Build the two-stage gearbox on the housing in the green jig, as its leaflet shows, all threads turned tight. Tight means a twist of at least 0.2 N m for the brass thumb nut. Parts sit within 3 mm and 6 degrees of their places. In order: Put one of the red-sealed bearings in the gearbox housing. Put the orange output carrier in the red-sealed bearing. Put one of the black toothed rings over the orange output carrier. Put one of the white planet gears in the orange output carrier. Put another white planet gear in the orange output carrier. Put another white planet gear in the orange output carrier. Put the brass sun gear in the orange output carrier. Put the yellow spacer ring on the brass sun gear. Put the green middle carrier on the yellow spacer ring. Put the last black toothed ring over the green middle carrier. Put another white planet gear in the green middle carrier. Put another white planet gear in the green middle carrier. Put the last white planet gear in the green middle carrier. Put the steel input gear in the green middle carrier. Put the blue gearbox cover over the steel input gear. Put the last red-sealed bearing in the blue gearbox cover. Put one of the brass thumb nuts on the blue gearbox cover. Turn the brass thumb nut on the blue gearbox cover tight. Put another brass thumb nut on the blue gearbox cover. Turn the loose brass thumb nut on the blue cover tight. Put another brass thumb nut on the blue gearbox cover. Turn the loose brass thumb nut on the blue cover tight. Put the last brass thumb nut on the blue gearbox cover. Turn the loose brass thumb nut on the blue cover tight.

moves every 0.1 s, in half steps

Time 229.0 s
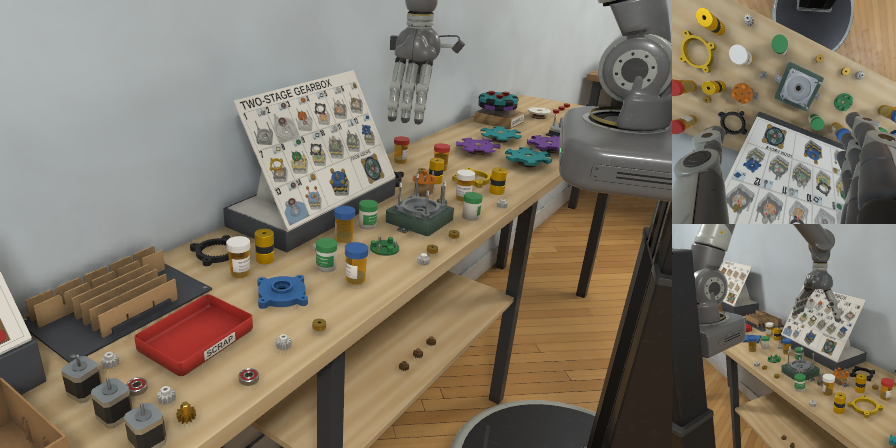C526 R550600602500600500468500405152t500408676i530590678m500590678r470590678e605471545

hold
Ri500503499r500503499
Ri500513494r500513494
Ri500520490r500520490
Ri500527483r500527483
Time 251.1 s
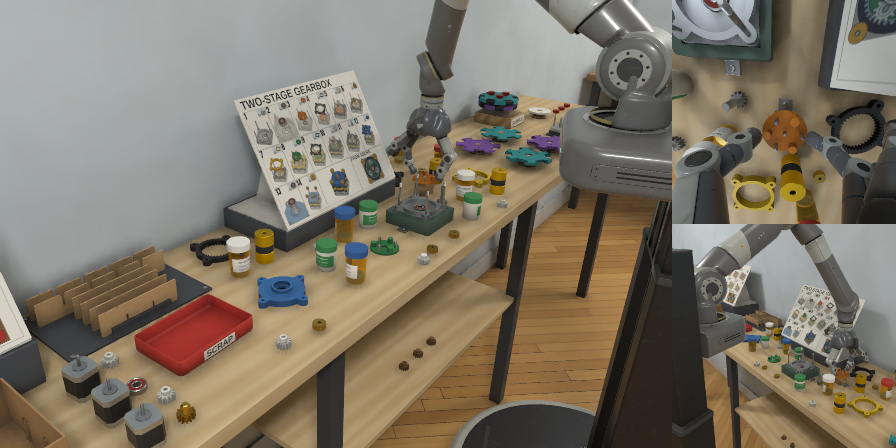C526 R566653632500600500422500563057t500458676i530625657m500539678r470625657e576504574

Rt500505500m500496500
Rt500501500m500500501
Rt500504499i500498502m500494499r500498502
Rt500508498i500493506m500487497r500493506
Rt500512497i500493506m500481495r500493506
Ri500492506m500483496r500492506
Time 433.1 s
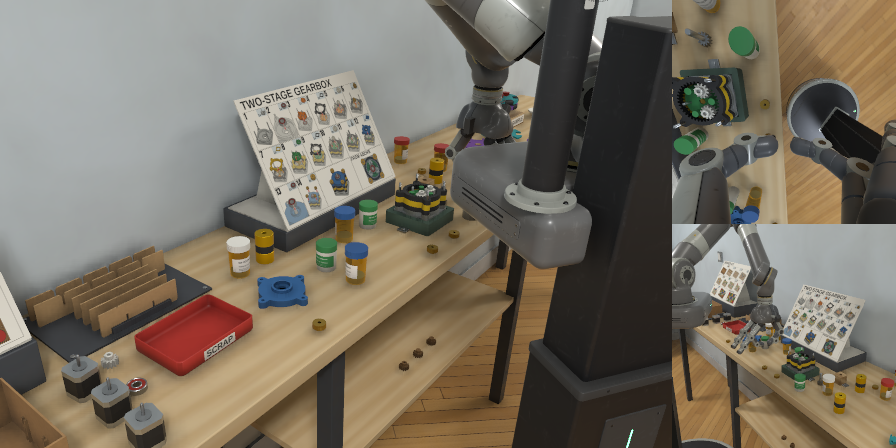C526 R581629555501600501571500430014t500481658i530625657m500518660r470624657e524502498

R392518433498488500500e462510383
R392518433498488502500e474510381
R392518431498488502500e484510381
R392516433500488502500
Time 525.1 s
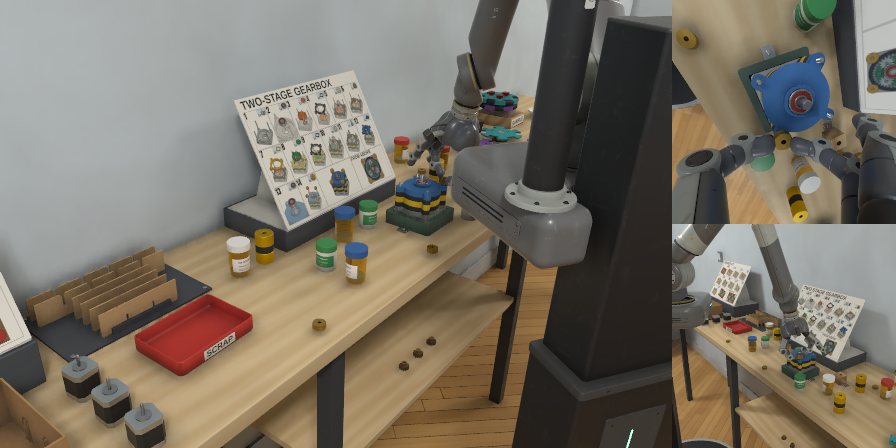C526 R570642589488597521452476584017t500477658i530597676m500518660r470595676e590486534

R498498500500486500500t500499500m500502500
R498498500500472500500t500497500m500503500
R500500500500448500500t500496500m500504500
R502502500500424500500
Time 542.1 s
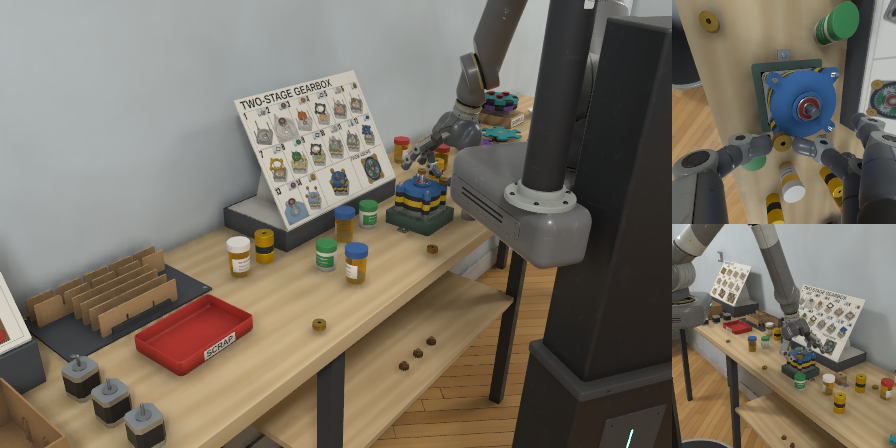C526 R569643589483597517429476566023t500474658i530596676m500520661r470594676e598487536

R502500502498412500500t500501500i500515492m500503500r500516492e584524517
R502500502498400502500i500517491m500502499r500519490
R500500502498392502500i500516490r500521487
R500500502500392500500i500514490r500516489e558540526
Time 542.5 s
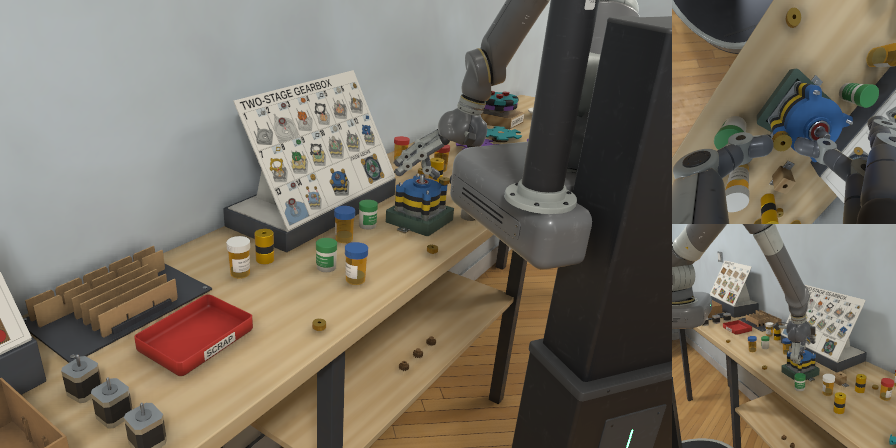C526 R570642589476597499403476497024t500475658i530614666m500523660r470616664e616494541

R500500502500392500500i500511491
R498500502498390500500i500508494r500505495
R500500502498390500500r500502498
R500500500500392500500i500503497r500502498
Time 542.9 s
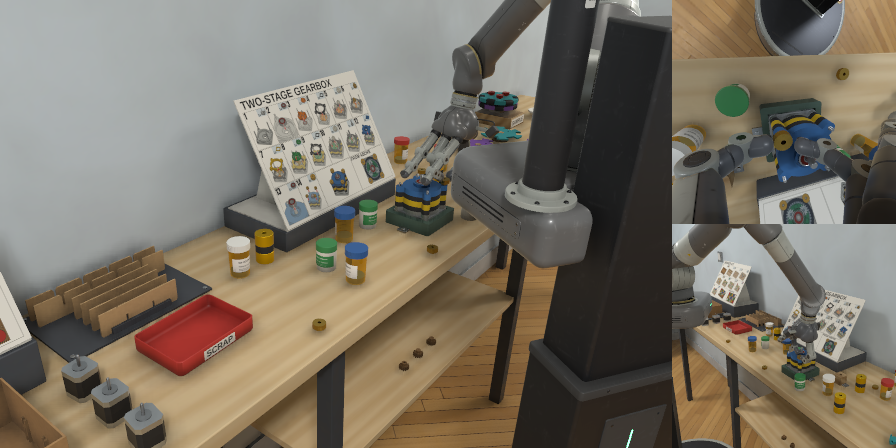C526 R570642589482597483431476432024t500475658i530622659m500523660r470621660e622503547

R498500500500392498500r500503497
R496500501500392498500r500505496
R496502501500402498500
R500500498500420498500r500503497
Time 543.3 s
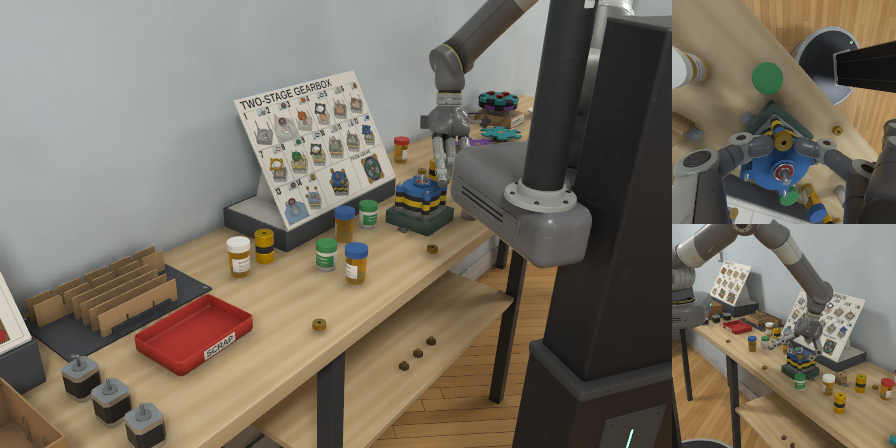C526 R570642589502597476509476403024t500475658i530624657m500523660r470624657e618508551

R497500496500446498500
R498500500500476498500
hold
hold
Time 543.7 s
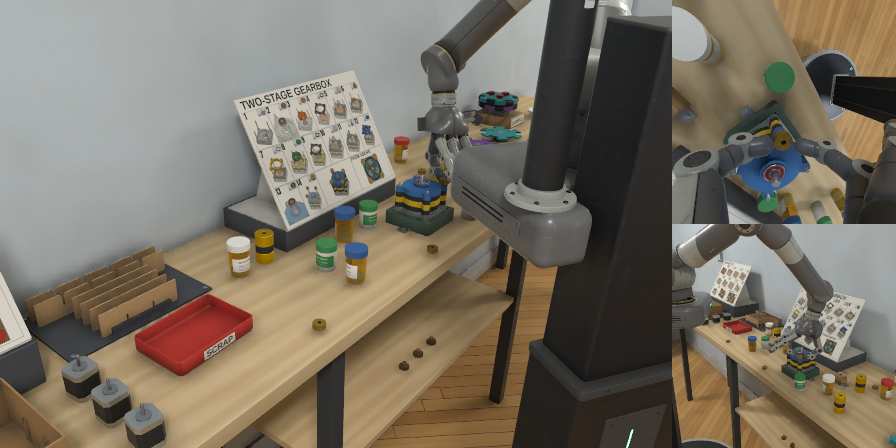C526 R570642589506597477526476406024t500475658i530624657m500523660r470625657e616508552

hold
Rt500505500m500495500
hold
Rm500495500
Rt500499500m500495500
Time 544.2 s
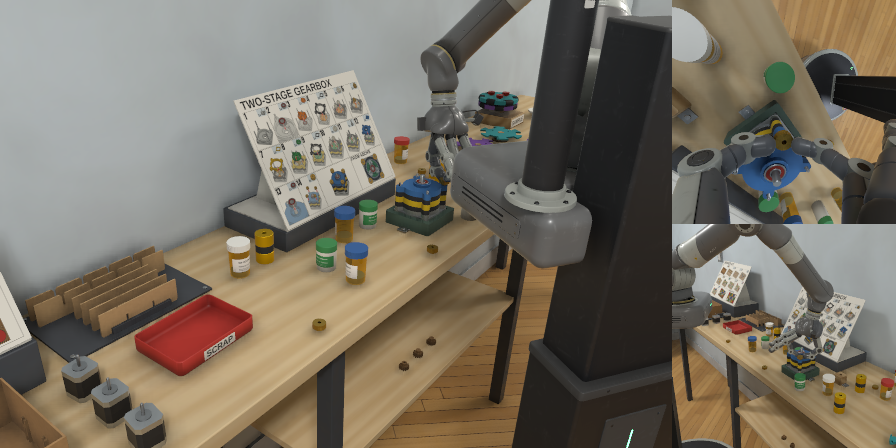C526 R570642589506597477525476406018t500478658i530624657m500519660r470625657e616508553

Rt500500499m500499499
Rt500502498i500498502m500497498r500498502
Rt500504497i500493506m500495496r500493506
Rt500505497i500493506m500493496r500493506
R500500498500502500500i500492506r500492506
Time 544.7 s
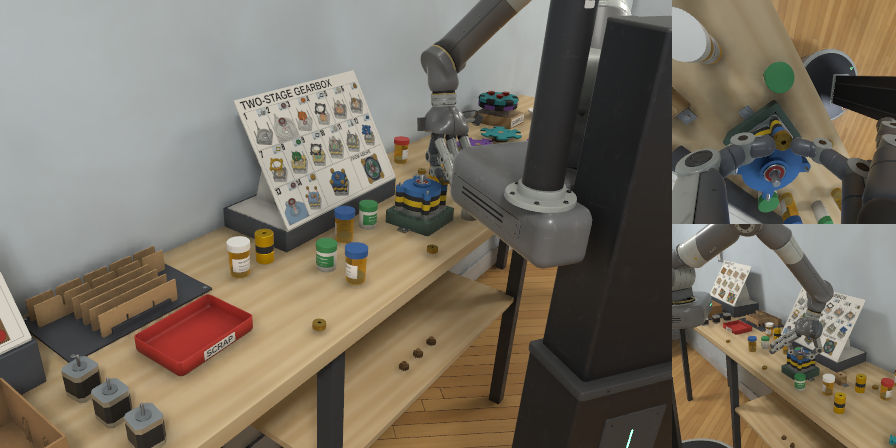C526 R570643589506597477525476406017t500477658i530618662m500518660r470618662e616508553

R500500498500508500500i500492506m500492497r500492506
R502498500500522500500i500492506r500492506
R502500500500544500500i500492505r500492505
R502500500500566500500i500492505m500492496r500492505
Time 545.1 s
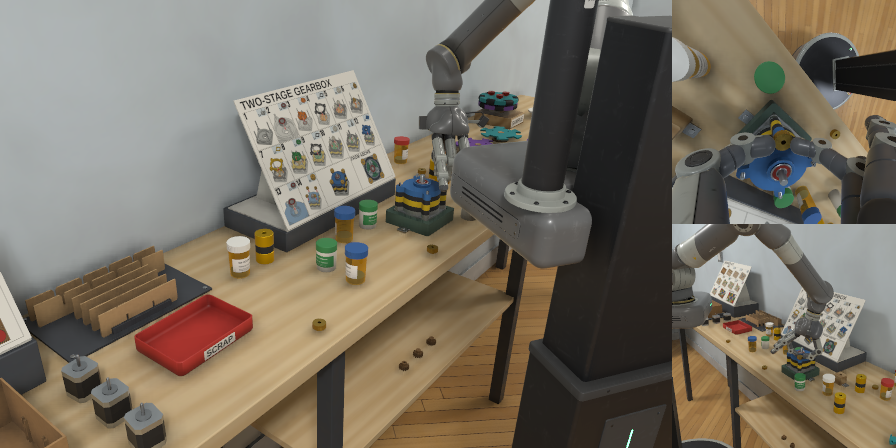C526 R570642589500597476501476403017t500477658i530608670m500518660r470608669e617508552

R502500500500586500500i500492505r500492505
R502500500500598500500i500492505r500492505
R500500498500602500500
R500500498500602500500
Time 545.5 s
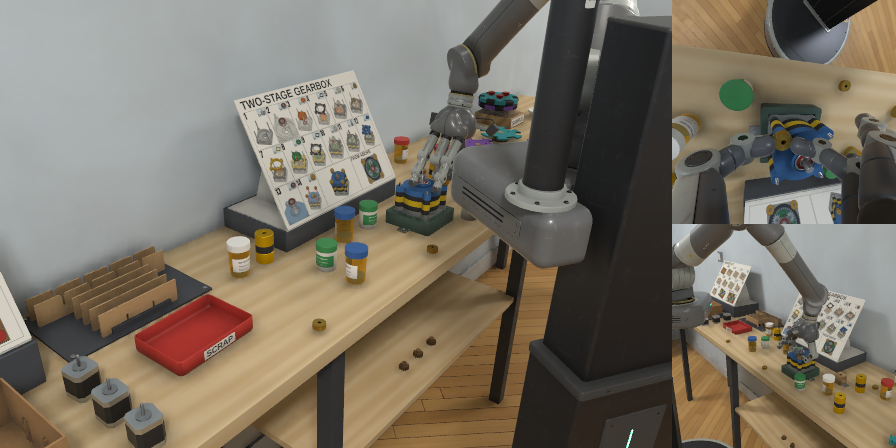C526 R570642589486597480442476422017t500477658i530600674m500518660r470601674e621504548

R500500498500604500500
R500500498500602500500
R500500498500602500500
R500500498500602500500
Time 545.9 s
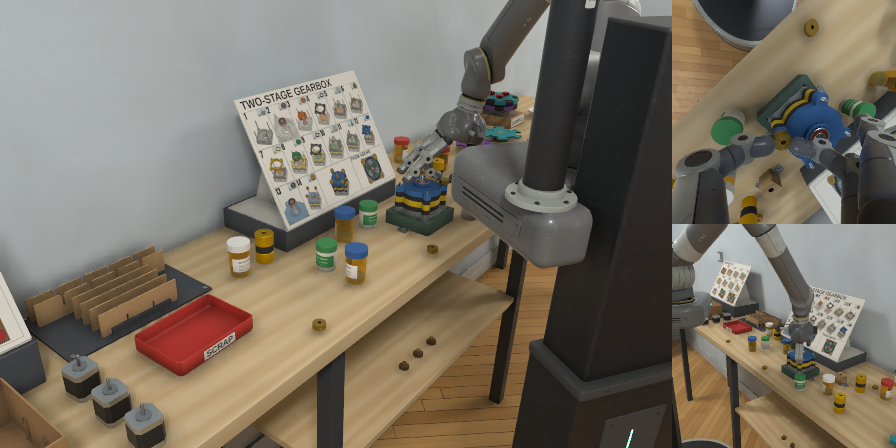C526 R570643589476597497404476488017t500477658i530599675m500518660r470599675e619496542

R500500498500600500500
R498500498500598500500
R498500500500596500500
R498500500500588500500
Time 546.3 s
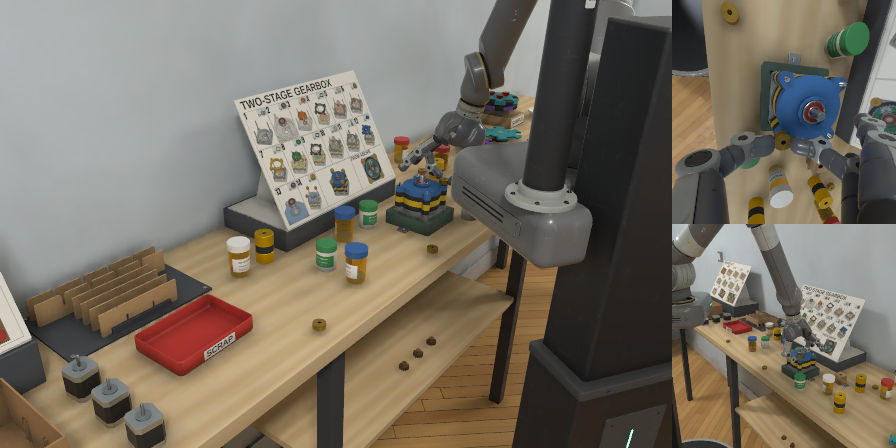C526 R570643589481597516428476565017t500477658i530599675m500518660r470599675e605488538

R498500500500574500500
R498498500500554498500
R498498500500526498500
R500498500500506500500
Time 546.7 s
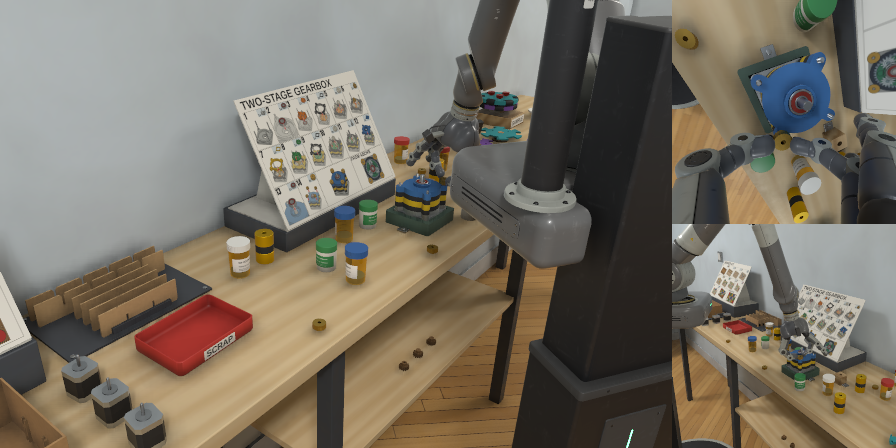C526 R570643590488597521453476585017t500477658i530599675m500518660r470599675e592486535

R500500500
hold
Rt500504499m500495497
R500500500500496500500t500501500m500499500
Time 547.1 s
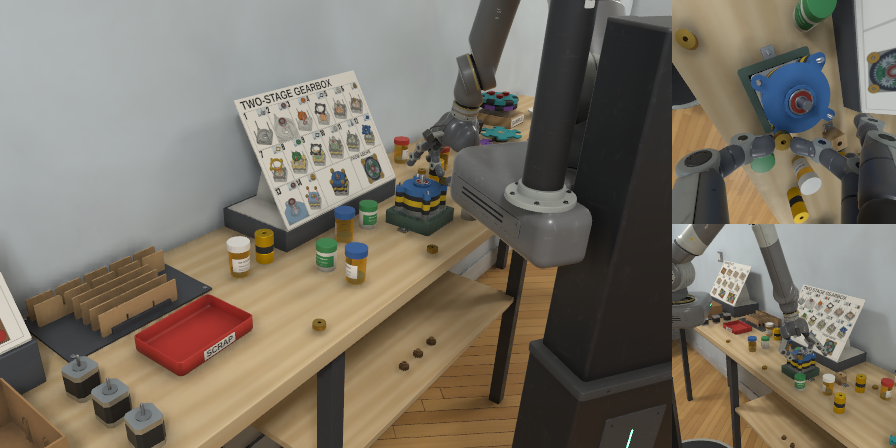C526 R570643590488597521453476585017t500477658i530599675m500518660r470599675e592486535

R500500500500492500500t500499500m500501500
R500500500500484500500t500497500m500503500
R500500500500468500500t500496500m500504500
R500500500500444500500
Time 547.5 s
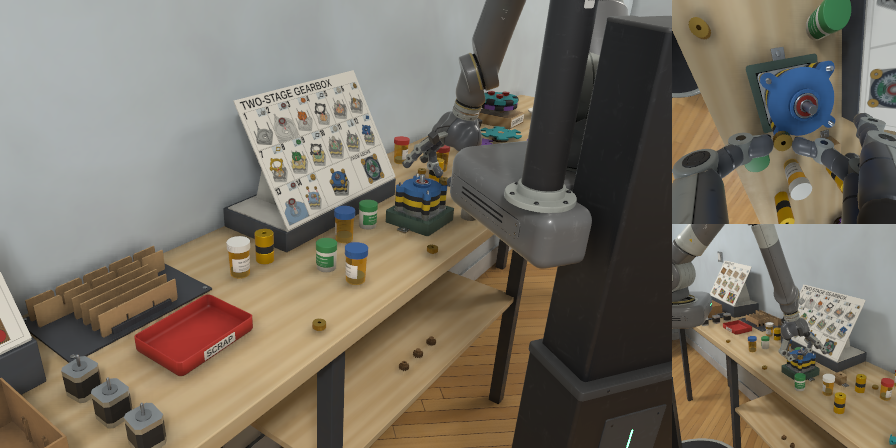C526 R570643589484597518437476574023t500474658i530599675m500521660r470599675e596487536

R500500502500424500500t500500499i500511493m500503500r500511493
R502500502500410500500t500501500i500515491r500515491e578526516
R502500500500400500500i500515490r500516490
R500500500498392500500i500513491r500513490
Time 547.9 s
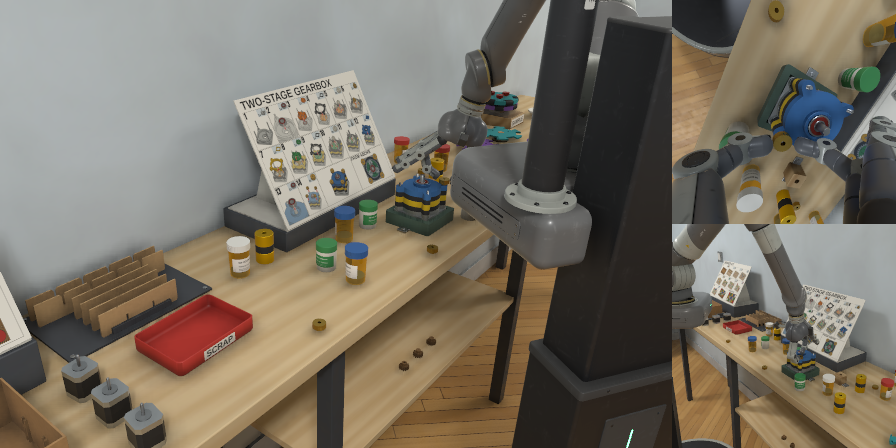C526 R570642589477597504404477513025t500475658i530614666m500523660r470616665e612492540

R500500502498390500500i500509492r500507494
R501500504498392502500i500511491r500505496
R498500502498392502500i500509492r500505496
R498502500500392500500i500505496r500505496
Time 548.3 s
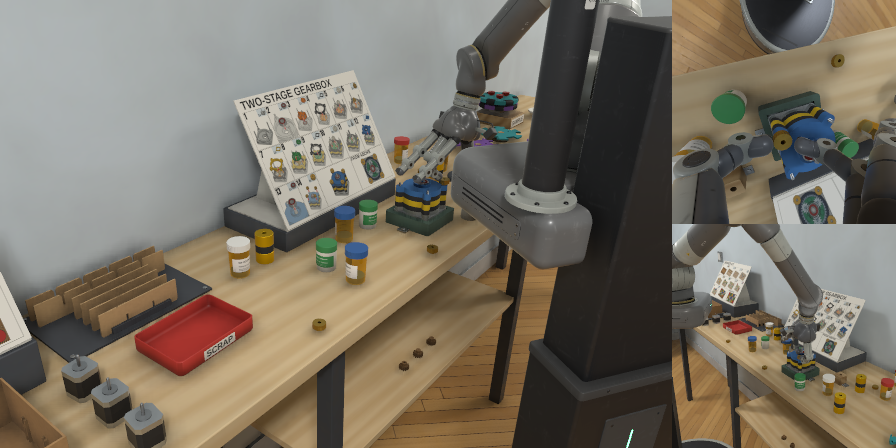C526 R570642589481597485427476437025t500475658i530622659m500523660r470621661e623502545

R498502500500392498500i500504496r500505495
R498500498500392498500i500502498
R498500498500392498500r500504496
R498500498500404498500r500503497
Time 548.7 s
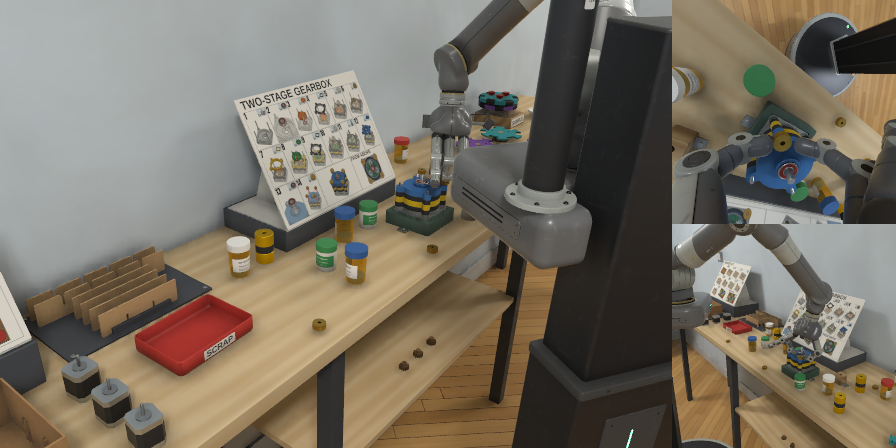C526 R570642589499597476497476403025t500475658i530624657m500523660r470621660e620508551

R496500501500424498500r500503497
R498502498500454498500
R500500500500482498500r500503497
Rr500503497
